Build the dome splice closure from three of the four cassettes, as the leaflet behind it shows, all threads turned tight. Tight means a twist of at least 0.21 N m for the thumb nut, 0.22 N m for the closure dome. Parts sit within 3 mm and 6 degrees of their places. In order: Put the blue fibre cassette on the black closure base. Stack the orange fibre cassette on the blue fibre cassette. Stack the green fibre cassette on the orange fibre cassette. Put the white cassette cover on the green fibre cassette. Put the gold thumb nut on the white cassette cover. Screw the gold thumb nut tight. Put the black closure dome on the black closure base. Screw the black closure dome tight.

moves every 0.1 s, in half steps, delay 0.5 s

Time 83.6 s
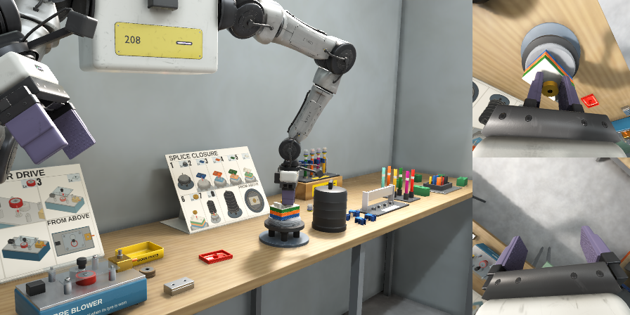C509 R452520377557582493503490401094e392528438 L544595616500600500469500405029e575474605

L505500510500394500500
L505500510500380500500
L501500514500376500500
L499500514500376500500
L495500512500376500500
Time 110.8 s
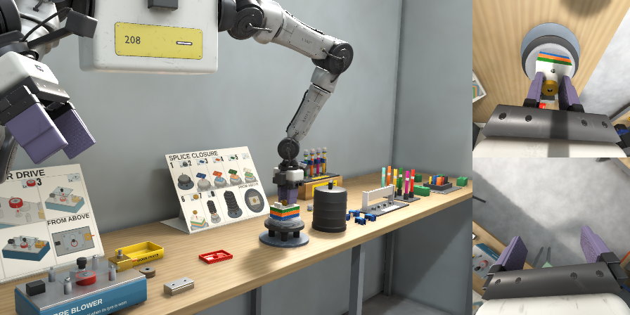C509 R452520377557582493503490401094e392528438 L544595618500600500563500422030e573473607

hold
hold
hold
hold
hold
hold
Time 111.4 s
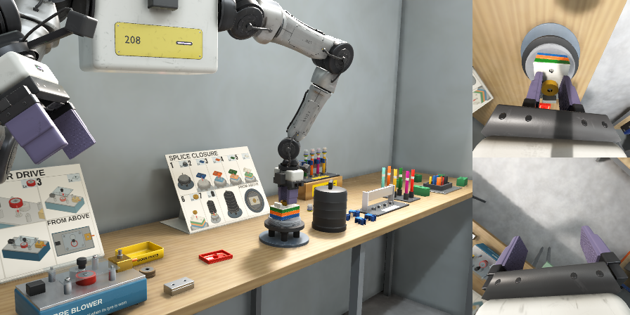C509 R452520377557582493503490401094e392528438 L544595618500600500558500418035e574473607

hold
L500488500
L502476502500500500540
L517460513500508500540
L531452526500518500540
L556458545500532500540
L575472560500544500540
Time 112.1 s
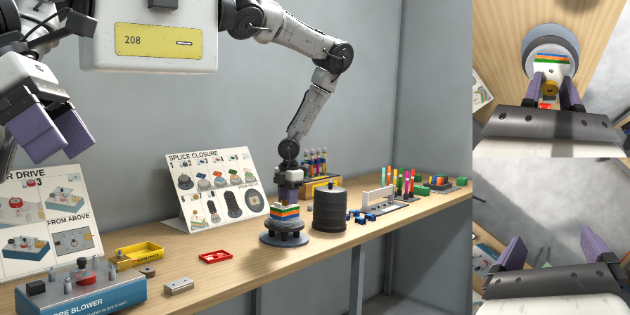C509 R452520377557582493503490401094e392528438 L544595618500600500558500418033e574473607

L586478568500550500535
L586480570500552500500
L586480570500552500500
L586480568500550500500
L579480564500546500500
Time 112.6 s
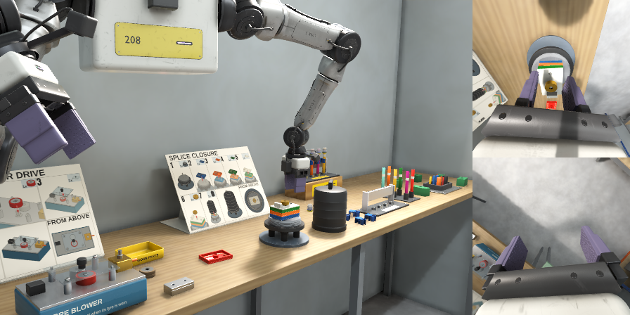C509 R452520377557582493503490401094e392528438 L552585625500600500543500410048e578465604

L569484556500542500500
L555488547502534500500
L542492536502526500500
L529494525500518500500
L519496515500510500500
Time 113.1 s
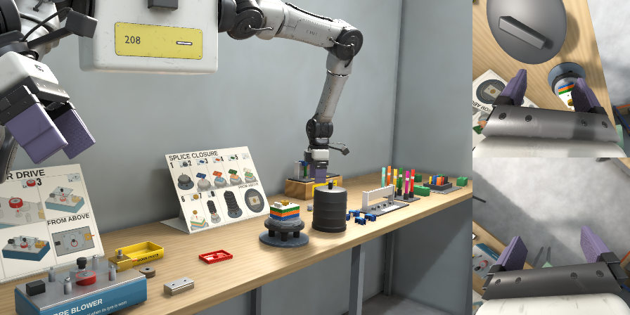C509 R452520377557582493503490401094e392528438 L575580643500600500499500400078e579462603

L508498506500504500500
hold
hold
hold
hold
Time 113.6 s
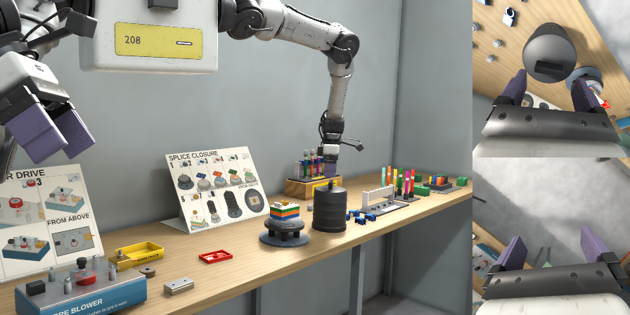C509 R452520377557582493503490401094e392528438 L586577653500600500475500403078e577465605

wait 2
L502508500
L502516500
L502530500
L504538500
L502540500
L500536500
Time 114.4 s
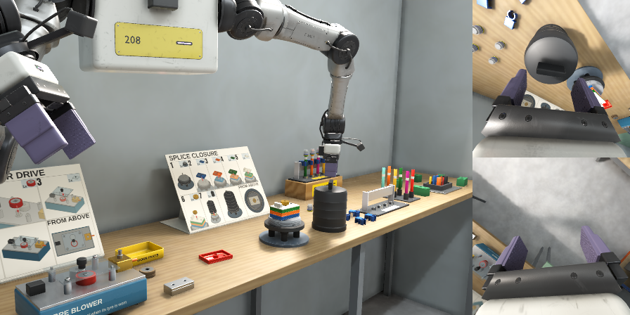C509 R452520377557582493503490401094e392528438 L587577653500600500474500404078e577465605

L500524500500500498500
L500516500
hold
hold
hold
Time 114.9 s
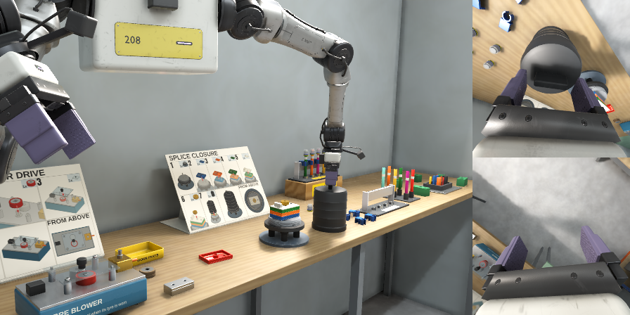C509 R452520377557582493503490401094e392528438 L587585653500600500474500404078e574472608

L500500500500500500460
L500500500500500500460
L500500500500500500460
hold
L500500500500500500460
L500500500500500500460
L500500500500500500490
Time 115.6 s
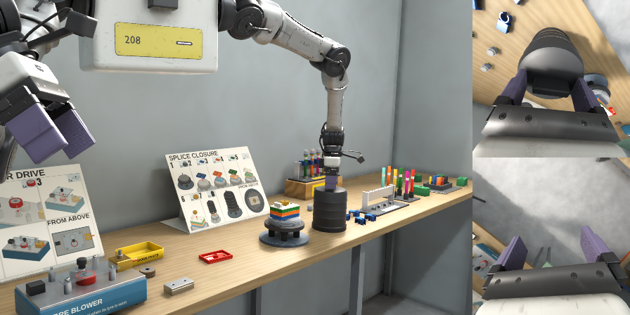C509 R452520377557582493503490401094e392528438 L588588653500600500474500404078e572475609

L500500500500500500490
L500500500500500500490
hold
hold
hold
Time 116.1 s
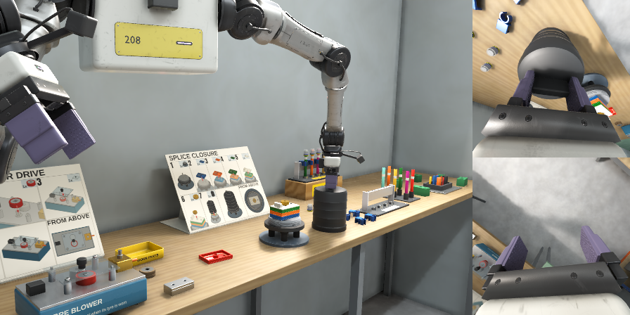C509 R452520377557582493503490401094e392528438 L588588653500600500474500404056e572475609

hold
L500488500
L496472498
L489448491
L477428481
L460416470
L448412461
L439414453
L435418447
L429428444
L423438442
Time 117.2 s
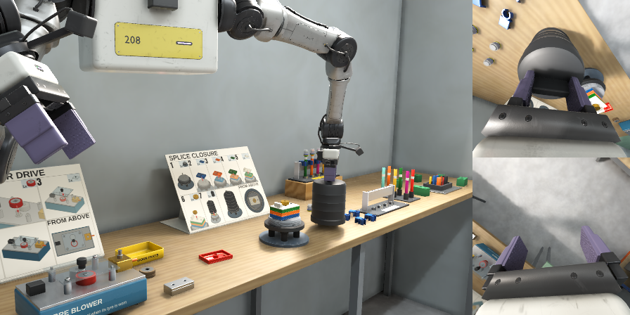C509 R452520377557582493503490401094e392528438 L585579651501600500474500404056e577466605

L417452436
L416466434
L419482436
L425494442
L439502451
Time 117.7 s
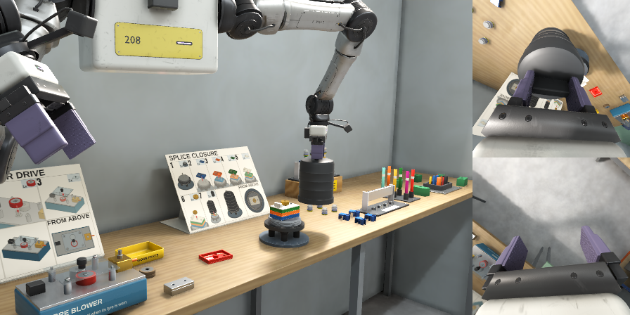C509 R452520377557582493503490401094e392528438 L570558639501600501474501404056e586448590

L452506462
L469506476
L481504485
L492500492
hold
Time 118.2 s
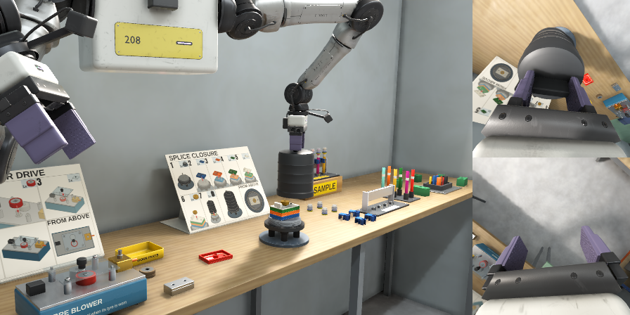C509 R452520377557582493503490401094e392528438 L549550623501600501474501404056e588443585

hold
hold
hold
hold
hold
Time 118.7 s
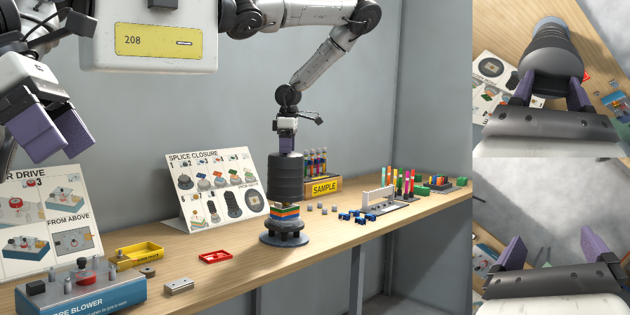C509 R452520377557582493503490401094e392528438 L541552616500600500474500404056e587444587

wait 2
L502510500500458500500
L504524500500414500500
L504542500500394500500
L502554502500394500500
L498552502500394500500
L498542502500394500500
L500530502500394500500
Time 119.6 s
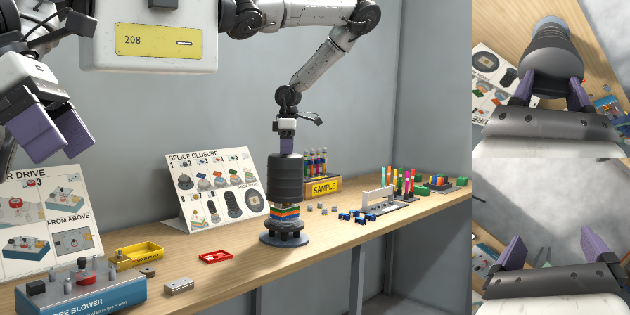C509 R452520377557582493503490401094e392528438 L541553616500600500493500400056e587445588

L500522500500394500500
L498516502500394500500
L498516500500400500500
L498514500500436500500
L500512500
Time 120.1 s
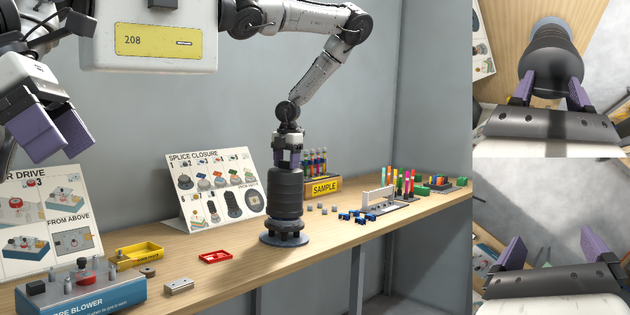C509 R452520377557582493503490401094e392528438 L542565617500600500577500437056e584452595

L502506500500496500500
hold
hold
L500500500500536498500
L500500500500572498500
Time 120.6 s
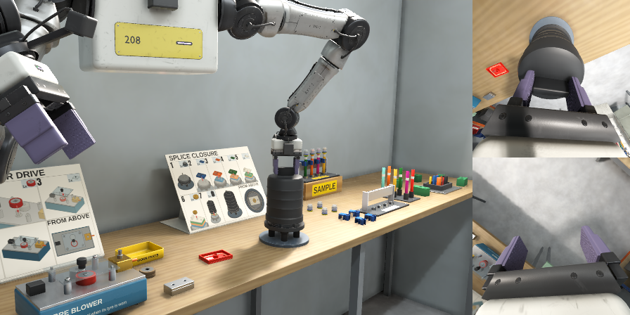C509 R452520377557582493503490401094e392528438 L541570617500600500600500508056e582456598

L500500500500596498500
L498500500500604498500
L498500500500610498500
L498500500500610500500
L496500500500612500500
